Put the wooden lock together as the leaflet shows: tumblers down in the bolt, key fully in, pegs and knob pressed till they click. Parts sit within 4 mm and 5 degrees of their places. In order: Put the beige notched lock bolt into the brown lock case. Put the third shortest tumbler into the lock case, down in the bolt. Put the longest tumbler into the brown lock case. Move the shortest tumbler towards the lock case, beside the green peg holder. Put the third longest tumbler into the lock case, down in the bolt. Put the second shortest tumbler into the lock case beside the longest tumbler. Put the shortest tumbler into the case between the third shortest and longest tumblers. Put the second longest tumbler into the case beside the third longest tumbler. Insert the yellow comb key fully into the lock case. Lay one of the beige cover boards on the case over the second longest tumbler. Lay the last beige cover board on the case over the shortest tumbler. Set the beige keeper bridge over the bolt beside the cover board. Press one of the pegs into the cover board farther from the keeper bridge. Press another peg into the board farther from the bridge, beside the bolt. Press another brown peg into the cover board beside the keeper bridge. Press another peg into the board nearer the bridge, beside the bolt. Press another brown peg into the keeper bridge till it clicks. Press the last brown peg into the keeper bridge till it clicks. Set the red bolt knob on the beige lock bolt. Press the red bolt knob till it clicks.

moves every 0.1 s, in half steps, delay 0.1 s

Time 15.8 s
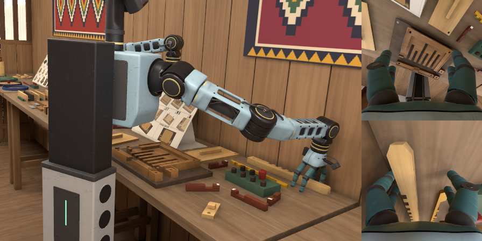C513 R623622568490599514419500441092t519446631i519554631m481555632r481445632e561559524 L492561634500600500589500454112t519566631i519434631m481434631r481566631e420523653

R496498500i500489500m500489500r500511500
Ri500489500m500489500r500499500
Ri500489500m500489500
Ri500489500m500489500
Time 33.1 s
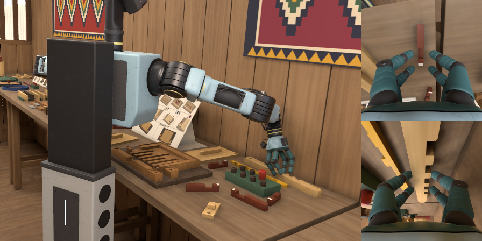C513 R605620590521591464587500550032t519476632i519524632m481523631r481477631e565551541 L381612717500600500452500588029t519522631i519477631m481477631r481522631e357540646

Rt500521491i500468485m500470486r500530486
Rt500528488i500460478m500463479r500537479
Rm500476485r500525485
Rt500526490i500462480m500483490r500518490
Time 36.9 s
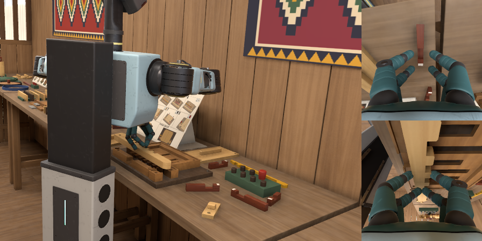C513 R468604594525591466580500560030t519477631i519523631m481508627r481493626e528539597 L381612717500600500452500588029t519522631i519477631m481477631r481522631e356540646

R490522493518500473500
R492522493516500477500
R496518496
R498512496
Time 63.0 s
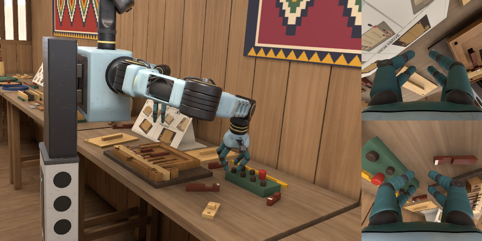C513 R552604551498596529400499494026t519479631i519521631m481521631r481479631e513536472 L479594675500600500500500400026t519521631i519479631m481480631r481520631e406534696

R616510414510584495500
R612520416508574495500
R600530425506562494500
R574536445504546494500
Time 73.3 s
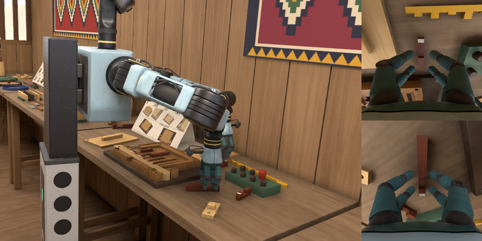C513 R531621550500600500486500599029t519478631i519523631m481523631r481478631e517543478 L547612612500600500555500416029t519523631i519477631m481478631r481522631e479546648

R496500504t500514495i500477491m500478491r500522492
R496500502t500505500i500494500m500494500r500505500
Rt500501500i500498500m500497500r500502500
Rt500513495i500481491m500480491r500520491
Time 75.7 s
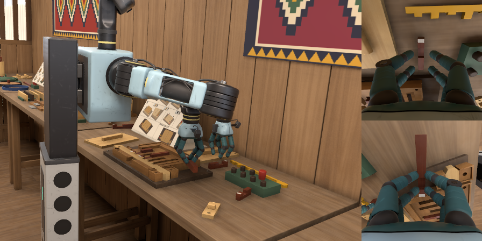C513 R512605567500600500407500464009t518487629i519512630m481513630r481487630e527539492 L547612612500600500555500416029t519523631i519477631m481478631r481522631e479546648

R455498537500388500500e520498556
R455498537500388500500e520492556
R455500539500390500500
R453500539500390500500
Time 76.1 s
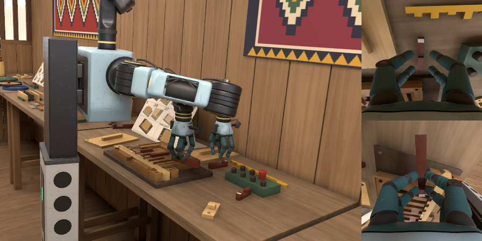C513 R505605573500600500446500416009t518487629i519512630m481513630r481487630e530539501 L547612612500600500555500416029t519523631i519477631m481478631r481522631e479546648

R451500541500390500500
R449500542500390500500
R447502544500392500500
R447504546500398500500
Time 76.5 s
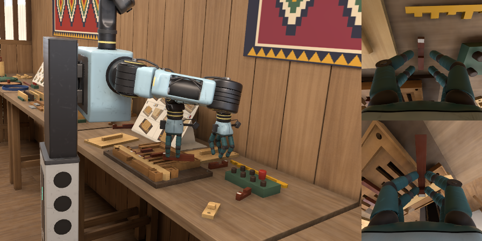C513 R497605579500600499506499400009t518487629i519512630m481513630r481487630e532539512 L547612612500600500555500416029t519523631i519477631m481478631r481522631e479546648

R449504542500414500500e503496572
R455506535502432500500t501525486i499461470m499460469
R466508526502452500500
R479510517502470500500
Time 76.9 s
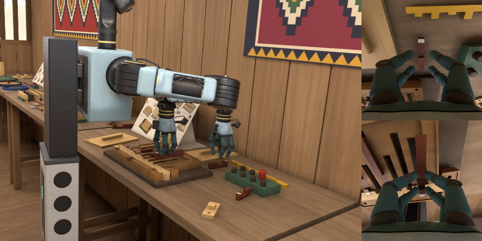C513 R490606586501600500551499414009t519487629i519512630m481512630r481487630e533538524 L547612612500600500555500416029t519523631i519477631m481478631r481522631e479546648

R487510509500484502500
R494510504
hold
hold
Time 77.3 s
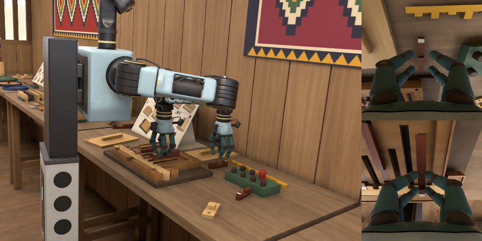C513 R488608588500600500559500420009t519487629i519512630m481512630r481487630e533539528 L547612612500600500555500416029t519523631i519477631m481478631r481522631e479546648

hold
hold
R500504496512498507500
R502510494519498513500
R503516492517498511500
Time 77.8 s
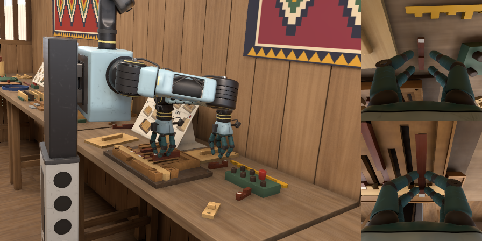C513 R488609588499600501560501420009t519487629i519512630m481512630r481487630e533540527 L547612612500600500555500416029t519523631i519477631m481478631r481522631e479546648

R500516494 L498498500
R500512494
R502508496498500500500
R500510500494500496500
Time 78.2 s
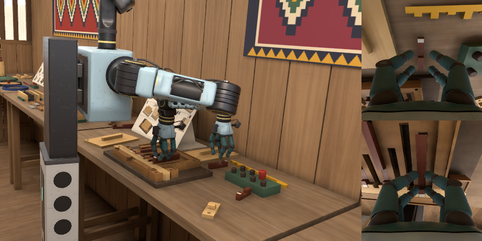C513 R488611587494599508560510421009t519487629i519512630m481512630r481487630e533542520 L547612612500600500555500416029t519523631i519477631m481478631r481522631e479546648

R494514506492500493500t499524487
R493514508
R494512506 L496502500
R498508500498500498500 L496514502
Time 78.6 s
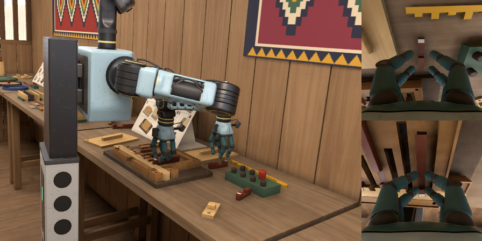C513 R488613587496600505560506421009t519487629i519512630m481513630r481487630e533543523 L547612612500600500555500416029t519523631i519477631m481478631r481522631e479546648

R498506496496500498500 L496528504
R496508498492502493500 L498538504
R494510500491502491500 L498540504
R492510501490500493500 L498536502
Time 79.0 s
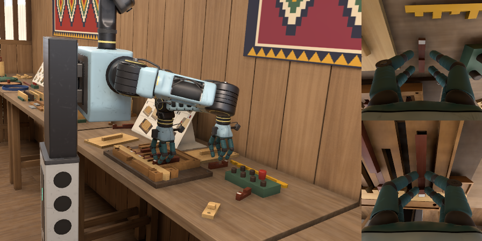C513 R488615587498600503560504420009t519487629i519512630m481512630r481487630e532543524 L547615613500600500555500416029t519523631i519477631m481478631r481522631e479547647

R492508499 L498530502
L498520500500500500500
hold
L496502500
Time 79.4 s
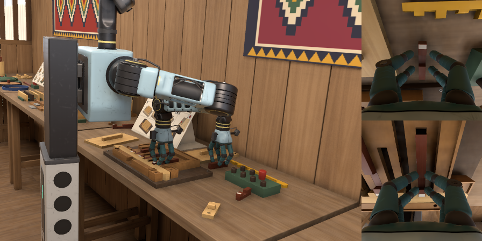C513 R488616587500600499560499420009t519487629i519512630m481512630r481487630e532544528 L547621613500600500555500416029t519523631i519477631m481478631r481522631e479550645

hold
hold
hold
Rt500513494i500477488m500477487r500523488 L496500498t500488500i500511500m500512500r500488500
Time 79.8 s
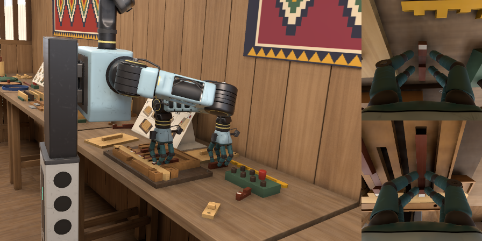C513 R487616586500600499560499420009t519487629i519512630m481512630r481487630e532544528 L547621613500600500555500416029t519523631i519477631m481478631r481522631e479550645

R498500500t500499500i500499500m500501500r500501500
Rt500498500i500502500m500502500r500498500 Lt500492500i500511500
Rt500496500i500504500m500504500r500496500 Lt500493497i500511496m500511496r500488496
Lt500485492i500524488m500524487r500476487
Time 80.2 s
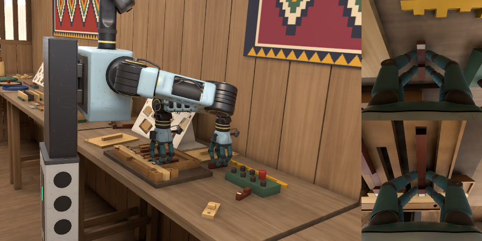C513 R487616586500600499560499420014t519485630i519515630m481515630r481485630e532544528 L547622613500600500555500416013t519514632i519485632m481486632r481514632e479550645

R498498500 Lt500479488i500531481m500532480r500468480
R498480500i500502500m500502500 Lt500481490i500529483m500530482r500470482
R500462498m500502500r500499500 Lt500479489i500532480m500533479r500468479
R513456491t500499501i500502501m500502501r500498501 Lt500478488i500534478m500535477r500466477
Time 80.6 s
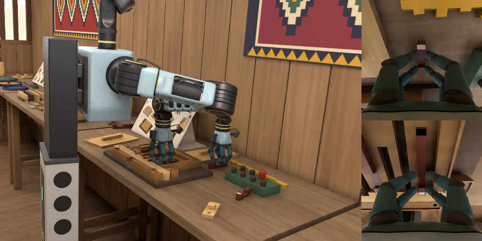C513 R488615586500600499560499420019t519483629i519517630m481517630r481483630e532544528 L547622613500600500555500416009t519512630i519486631m481487631r481513631e479550645

R532464480500498500500t500498502i500502501m500502501r500497501 L498496500t500477487i500535477m500535476r500465476
R563478460500494500500i500502501m500502501 L496476500500504500500
R593488441500492500500t500498500i500502500m500502500 L492454497500514500500m500535475
R616496424500488500500t500499500 L474434496500538500500
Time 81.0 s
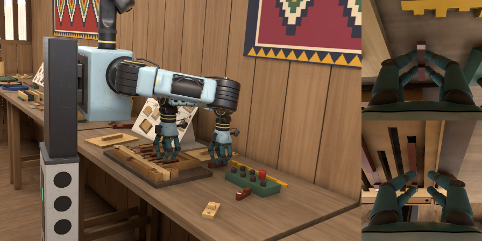C513 R494609583500600499562499421023t519481631i519519631m481519631r481480631e533540522 L547620613500600500554500416009t519512630i519486631m481487631r481512631e479550645

R630500417500486498500t500499500m500501500r500499500 L454426493498564500500
R637502414500482498500 L431436489500588500500i500535476m500536475r500465475
R639504412500482498500 L417450488500602500500
R641506410498480498500e457484401 L411466490500610502500
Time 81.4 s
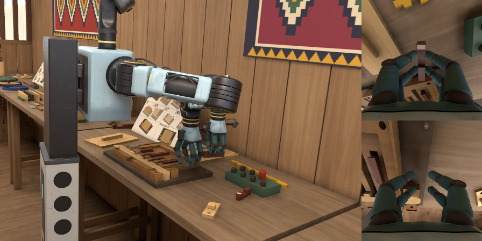C513 R516610569500600500568500427025t519479631i519520631m481521631r481480631e530536499 L539609611501600500520500402009t519512630i519487631m481487631r481512631e477545654

R641506410498482498500e460488421 L411478488500614502500i500536475m500536474r500464475
R641506410498482498500e464488437 L413484488500614502500
R641506412500482498500 L415490488500614502500
R632506417500484498500 L417494488500614502500
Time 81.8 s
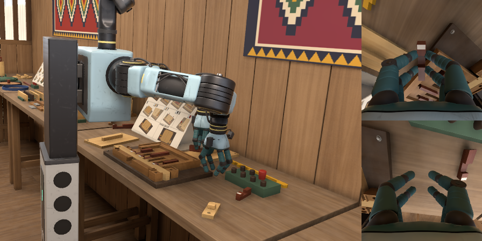C513 R539611555500600500575500434025t519479631i519521631m481521631r481479631e523534484 L526605609501600500459501409009t519512630i519487630m481487631r481512631e473542664

R618504424500488498500 L419498490500616502500
R590502442498492498500 L419498488500616502500
R561502460 L419498488500616502500
R534500478 L417500488500616502500
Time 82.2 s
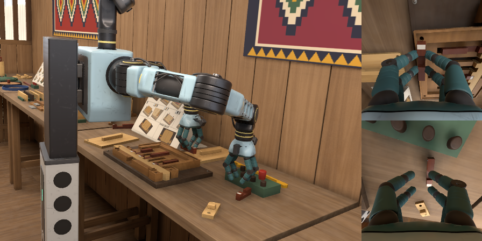C513 R557612543500600501580501439025t519479631i519521631m481521631r481479631e520534480 L513605607501600500412501453009t519512630i519487630m481487631r481512631e469541669

L415500488500616502500
L413500488500614502500
L411502488500614502500
L407502485500612502500
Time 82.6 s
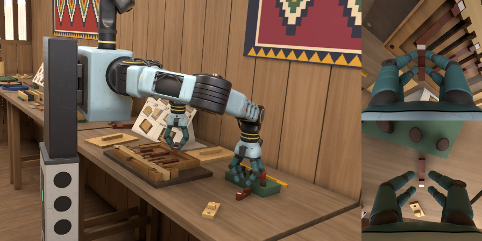C513 R560612541500600500580500440025t519479631i519521631m481521631r481479631e520534480 L499605605501600500401501515009t519512630i519487630m481487631r481512631e467540673

L403504485500608502500
L407504485502594502500
L419506488500574500500
L438510492500552502500
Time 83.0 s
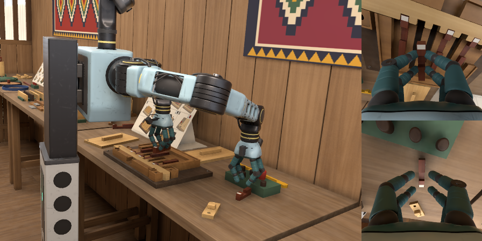C513 R560612541500600500580500440025t519479631i519521631m481521631r481479631e520534480 L484606602501600500426501567009t519512630i519487630m481487631r481512631e465539675

L458512495500532502500
L476512496500518502500
L486510499
hold
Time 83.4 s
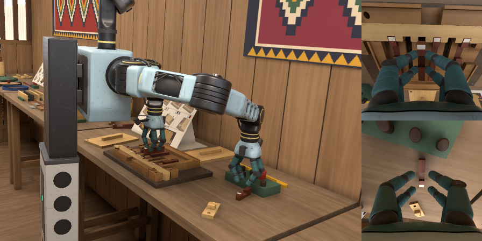C513 R561612541500600500580500440025t519479631i519521631m481521631r481479631e520534480 L478607601500600500440500580009t519512630i519487630m481487631r481512631e465539675

L496504502
hold
hold
hold
Rt500498500i500502500m500502500r500498500 L500506498510502505500
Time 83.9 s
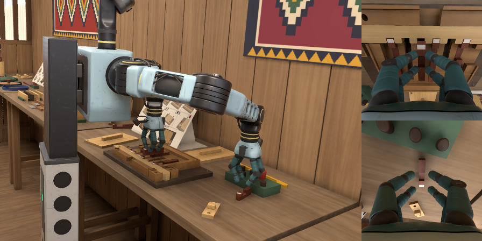C513 R560612541500600500580500440025t519479631i519521631m481521631r481479631e520534480 L478608601500600500440500580009t519512630i519487630m481487631r481512631e465540675

L502514496519502509500
L502518496517502509500
L502516498512502505500
L502512496502502500500
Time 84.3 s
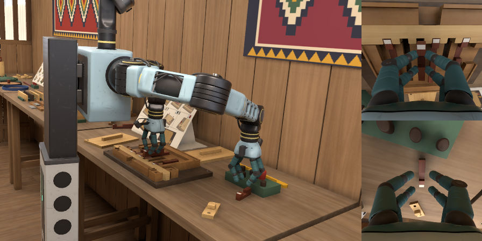C513 R560612541500600500580500440029t519478631i519522631m481522631r481478631e520534480 L478610601496600507441492580009t519512630i519487630m481487631r481512631e468540671

L500508498498500498500
L498510500494500496500t500478488i500536474m500537473r500464474
L496514506492500493500
L494516506
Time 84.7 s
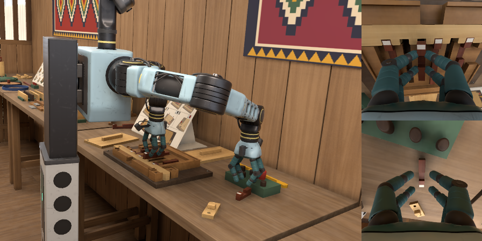C513 R560612541500600500580500440029t519477631i519522631m481523631r481478631e520534480 L479612600496600507441492581009t519512630i519487630m481487631r481512631e469541670

R498502500 L494514506
R498514500500502500500 L496508500496500498500t500477487r500463473
R496528500500504500500 L500506496496500496500i500537473m500538472
R496536500 L498508498492500493500
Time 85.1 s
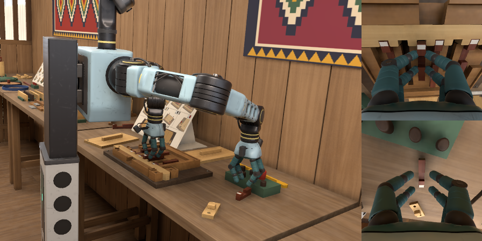C513 R561613541500600500580500440029t519477631i519522631m481523631r481478631e520534480 L478614601498600505441495581009t519512630i519487630m481487631r481512631e467542672

R496540500500504500500 L494510502490500493500
R498536502 L492510501490500493500
R498530502500502500500 L492510499t500476487m500538471r500462472
R498518500 L494504500i500538472r500461471
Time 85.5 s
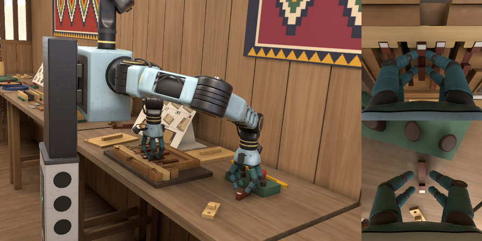C513 R560619541500600500578500438029t519477631i519522631m481523631r481478631e521536482 L478616601502600500441501581009t519512630i519487630m481488631r481513631e465543674

hold
hold
hold
R498500500t500506500i500494500m500494500r500506500 Lt500481490i500530481m500531480r500469480
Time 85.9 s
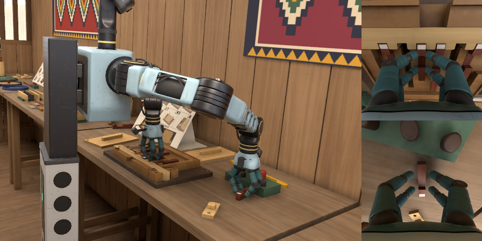C513 R560621541500600500578500437029t519477631i519522631m481523631r481478631e521537482 L477616600503600499441502581009t519512630i519487630m481488630r481513631e465543674

Rt500512500i500488500m500488500r500512500 L498502500t500493497i500511495m500512495r500488495
R498500500 Lt500501500i500499500m500499500r500501500
R498500500t500508497i500488496m500488496r500512496 Lt500503500i500497500m500497500r500503500
Rt500516491i500474486m500474486r500525486 Lt500505500i500495500m500495500r500505500
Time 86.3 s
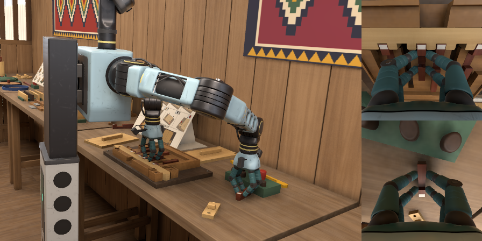C513 R560622541500600500578500438013t519486632i519515632m481515632r481486632e521537482 L477617600503600499441502581013t519514630i519485630m481486631r481515631e465543674

Rt500524486i500464476m500464476r500535476 L498496502t500506500i500494500m500494500r500506500
Rt500524486i500465476m500464476r500535476 L496476502t500507501r500507500
Rt500526484i500461471m500461471r500538472 L496452506500498500500t500507501r500506500
Rt500527484i500460470m500460470r500539471 L497422516500484500500t500506501
